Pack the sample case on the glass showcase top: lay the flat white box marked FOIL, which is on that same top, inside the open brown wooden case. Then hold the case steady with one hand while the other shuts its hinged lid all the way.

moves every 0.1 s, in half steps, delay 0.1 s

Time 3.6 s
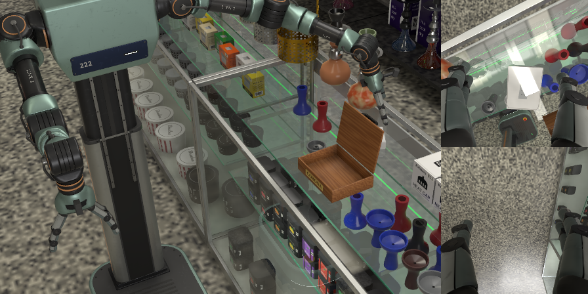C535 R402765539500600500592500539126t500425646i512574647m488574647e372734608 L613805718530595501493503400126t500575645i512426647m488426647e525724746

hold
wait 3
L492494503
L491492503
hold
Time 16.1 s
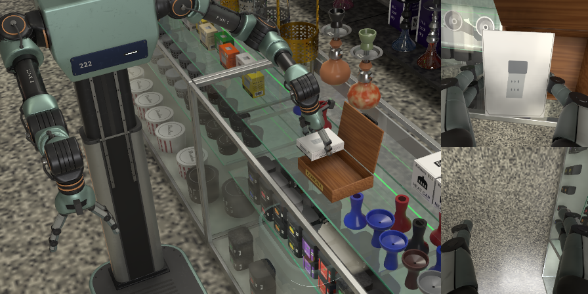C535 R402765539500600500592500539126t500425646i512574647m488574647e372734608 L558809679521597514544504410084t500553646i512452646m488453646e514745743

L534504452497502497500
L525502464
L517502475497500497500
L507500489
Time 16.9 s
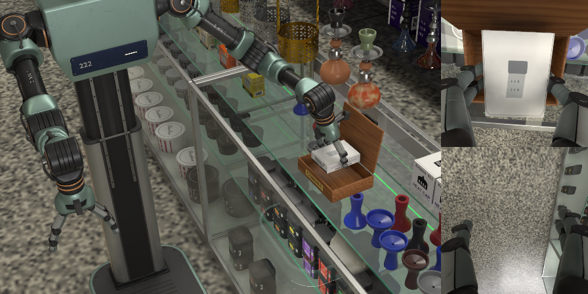C535 R402765539500600500592500539126t500425646i512574647m488574647e372734608 L567812666523597511543500410084t500553646i512452646m488453646e511753727

L498512501
L496526501
L494536502
L496538501
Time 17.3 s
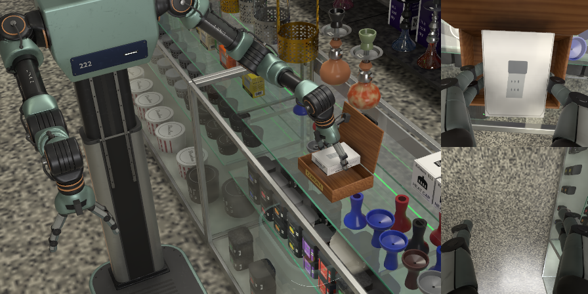C535 R402765539500600500592500539126t500425646i512574647m488574647e372734608 L567815666524597511543500410084t500553646i512452646m488453646e510755726

L496540501
L496538501
L497532503
L496524501
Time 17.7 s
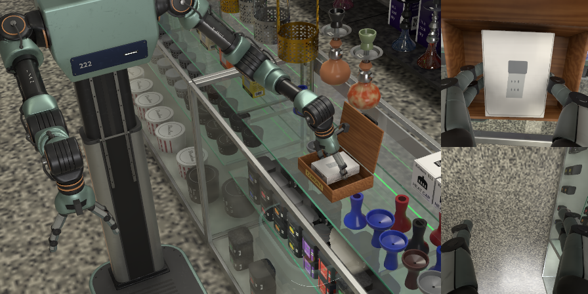C535 R402765539500600500592500539126t500425646i512574647m488574647e372734608 L567824666523597511543500410084t500553646i512452646m488453646e507758724

L498512501
hold
hold
L496498501t500487500i500511500m500512500
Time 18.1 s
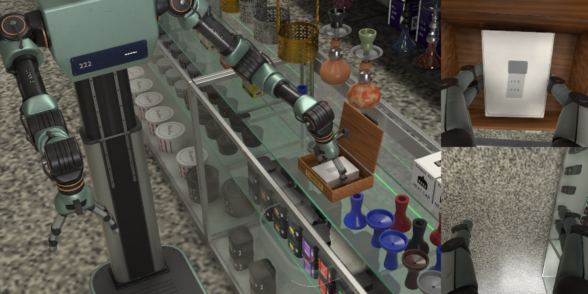C535 R402765539500600500592500539126t500425646i512574647m488574647e372734608 L567828666524596511543500410084t500553646i512452646m488453646e505759723

Lt500496500i500504500m500504500
Lt500501500i500499500m500499500
Lt500502500i500498500m500498500
Lt500502500i500497500m500497500
Lt500503500i500496500m500496500
Lt500509500i500489500m500489500
Lt500506500i500491500
Lt500503500m500490500
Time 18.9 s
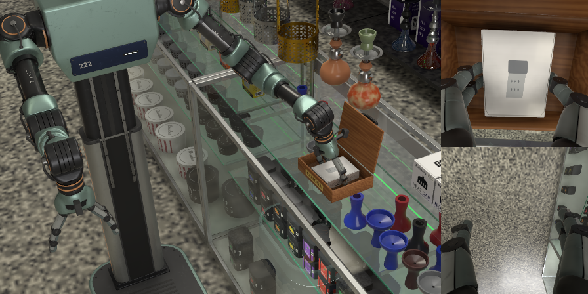C535 R402765539500600500592500539126t500425646i512574647m488574647e372734608 L567828666524597511543500410095t500559646i512447647m488447646e505759723

Lt500499500m500497500
hold
Lm500501500
Lm500501500
hold
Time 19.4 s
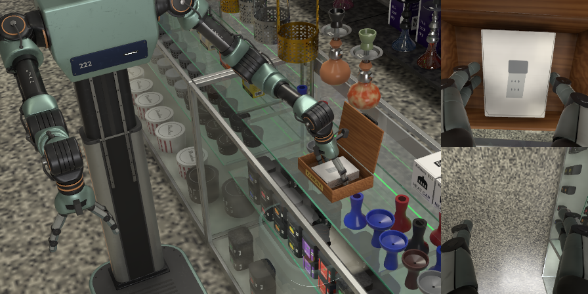C535 R402765539500600500592500539126t500425646i512574647m488574647e372734608 L567828666524597511543500410105t500561646i512440646m488439646e505759723

L499494503
L496482501
L491470499
L488456496
L486450496
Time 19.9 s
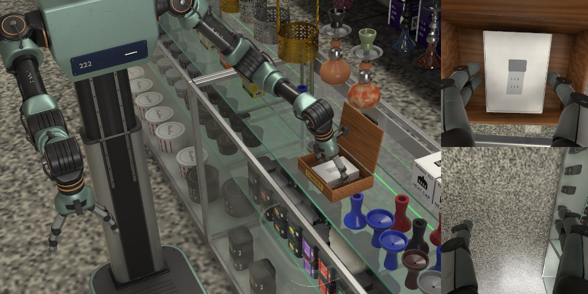C535 R402765539500600500592500539126t500425646i512574647m488574647e372734608 L566825666524597511543500410104t500561646i512440646m488440646e506758724

L489456498
L489468500
L494480500
hold
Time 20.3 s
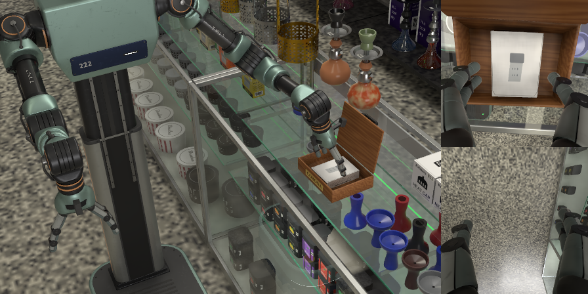C535 R402765539500600500592500539126t500425646i512574647m488574647e372734608 L564816665524596511543500410104t500561646i512440646m488440646e508756726

hold
hold
L496496499495498504500t500492500i500509500m500509500
L495494498488494508500t500488500i500512500m500512500
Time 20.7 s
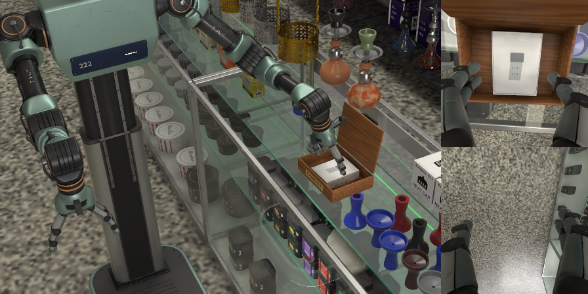C535 R402765539500600500592500539126t500425646i512574647m488574647e372734608 L564816665524596511543500410104t500561646i512440646m488440646e508756726

L493490498484490514500i500512500m500512500
L490488497479488518500t500493500i500512500m500512500
L490488495475486519500t500496500i500512500m500512500
L488488496472484523500t500496500i500512500m500512500
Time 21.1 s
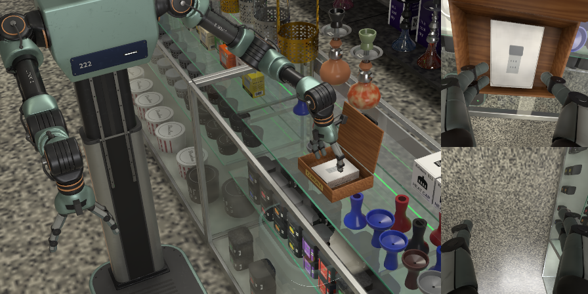C535 R402765539500600500592500539126t500425646i512574647m488574647e372734608 L563815664514599502549494413080t500550646i512453646m488452646e512752730

L487488498472484523500t500494500i500512500m500512500
L489490498472484523500t500491500i500512500m500512500
L487490498472484523500t500491500i500511500m500512500
L487490500471484521500t500489500i500505500m500505500
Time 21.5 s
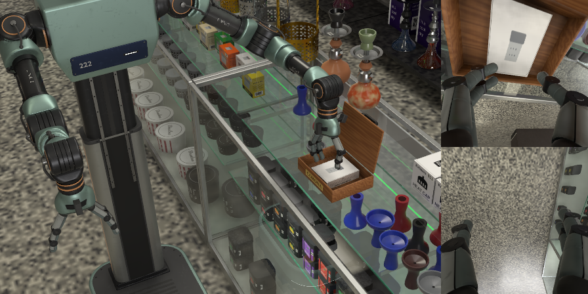C535 R402765539500600500592500539126t500425646i512574647m488574647e372734608 L561813662499598482560487421060t500544646i512467647m488466647e516745738

L486492503473484520500t500488500i500505500m500505500
L485494505472484523500t500488500
L485494505472484523500t500497499i500505499m500505499
L484494508471484521500t500497500i500501500m500501500
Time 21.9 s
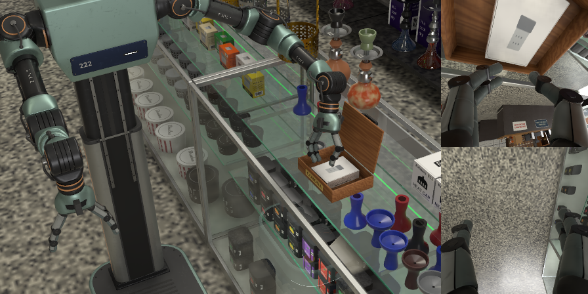C535 R402765539500600500592500539126t500425646i512574647m488574647e372734608 L558812662487592462572482433040t500531646i512474647m488474647e519737746

L482494509471482521500t500496499i500502499m500502499
L482494510471482521500t500490498i500505499m500505499
L483496512471482521500t500499500i500501500m500501500
L482498515471482521500t500501501i500498501m500498501
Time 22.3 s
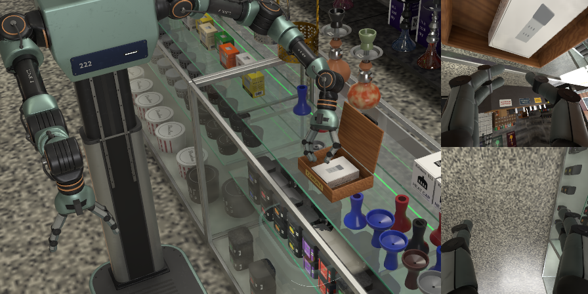C535 R402765539500600500592500539126t500425646i512574647m488574647e372734608 L555811663480578440584481448029t500524644i512478646m488478646e519731752

L483498517472482518500m500497501
L482498521472480518500
L481500526471480519500
L483500529471478519500
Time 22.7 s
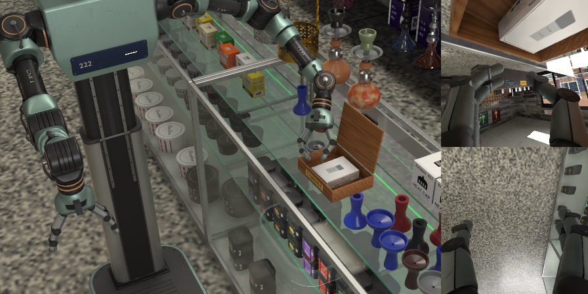C535 R402765539500600500592500539126t500425646i512574647m488574647e372734608 L552811666480563425591484462034t500526646i512476647m488476646e518729757

L482500534472478518500
L484502539474478517500
L485504548474476516500
L489504553475474513500
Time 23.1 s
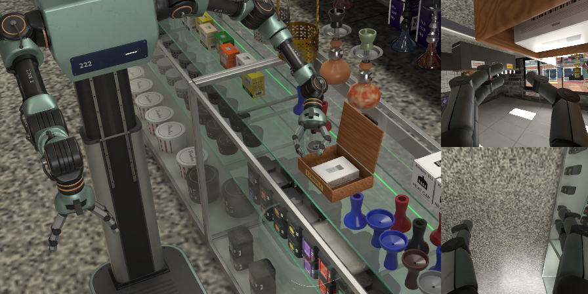C535 R402765539500600500592500539126t500425646i512574647m488574647e372734608 L549811672486545412598491480034t500527646i512475647m488476646e513731763

L493504564475472513500
L501500570476470511500
L511496574478468510500
L522490575479468507500
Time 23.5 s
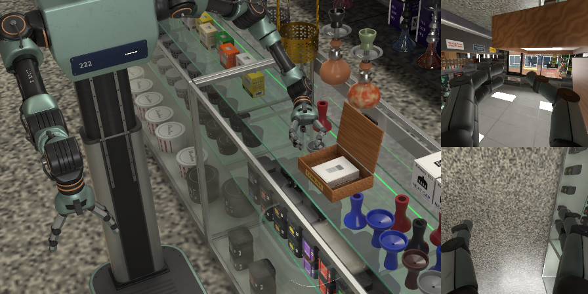C535 R402765539500600500592500539126t500425646i512574647m488574647e372734608 L549812687504526403600499504034t500527646i512475647m488476646e506734769

L537480570479468507500
L550470563479468507500
L561460546479470507500
L564454532479472507500
